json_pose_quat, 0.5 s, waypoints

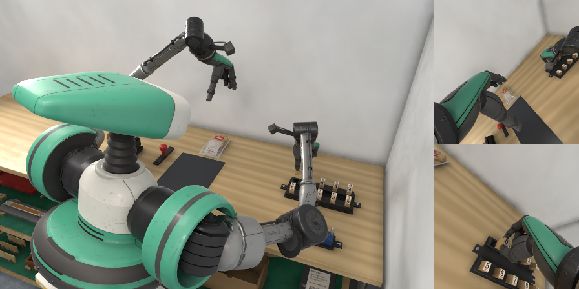R 705 -128 98, 1 -1 -100, 96 29 1, 6, tips 15 32 124, 16 62 125, 6 44 71, -10 40 63, -21 39 57. L 524 80 373, 0 0 -100, -100 0 0, 96, tips 15 12 123, 21 -106 124, 4 -106 125, -13 -107 122, -28 -104 102. Base. Camera -299 -538 807, 68 52 -52, 62 -79 2
{"right": {"position": [0.705, -0.128, 0.098], "rotation": [0.005, 0.597, 0.802, 0.000], "gripper": 0.006, "thumb": [0.015, 0.032, 0.124], "index": [0.016, 0.062, 0.125], "middle": [0.006, 0.044, 0.071], "ring": [-0.010, 0.040, 0.063], "little": [-0.021, 0.039, 0.057]}, "left": {"position": [0.524, 0.080, 0.373], "rotation": [0.003, -0.707, 0.707, 0.000], "gripper": 0.096, "thumb": [0.015, 0.012, 0.123], "index": [0.021, -0.106, 0.124], "middle": [0.004, -0.106, 0.125], "ring": [-0.013, -0.107, 0.122], "little": [-0.028, -0.104, 0.102]}, "base": [0.000, 0.000, 0.000]}

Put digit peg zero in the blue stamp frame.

{"right": {"position": [0.596, -0.188, 0.115], "rotation": [0.003, 0.597, 0.802, -0.001], "gripper": 0.000, "thumb": [0.016, 0.042, 0.121], "index": [0.017, 0.051, 0.122], "middle": [0.006, 0.044, 0.065], "ring": [-0.010, 0.041, 0.058], "little": [-0.021, 0.041, 0.053]}, "left": {"position": [0.523, 0.080, 0.373]}}
